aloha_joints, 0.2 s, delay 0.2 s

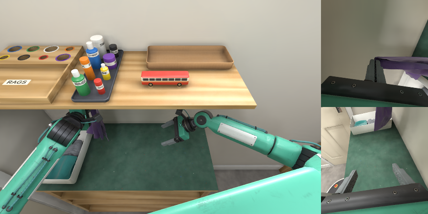R joints 23 48 -48 106 85 -45 -50, 513 -135 1038, 19 77 -61, 97 -24 0, 90. L joints 22 34 -36 116 3 -53 -50, 656 171 1181, 90 -21 -38, -37 8 -93, 2. Torso joints 901. Base. Camera 132 -20 1690, 64 -16 -75, -24 -97 0
[0.378, 0.589, -0.625, 2.022, 0.055, -0.916, -0.866, 0.02, 0.400, 0.832, -0.845, 1.844, 1.491, -0.778, -0.868, 0.81, 0.901, 0.000, 0.000, 0.000]

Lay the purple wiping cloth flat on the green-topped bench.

[0.300, 0.526, -0.672, 2.143, -0.103, -1.012, -0.848, 0.00, 0.401, 0.833, -0.845, 1.845, 1.487, -0.778, -0.864, 0.81, 0.901, 0.000, 0.000, 0.000]
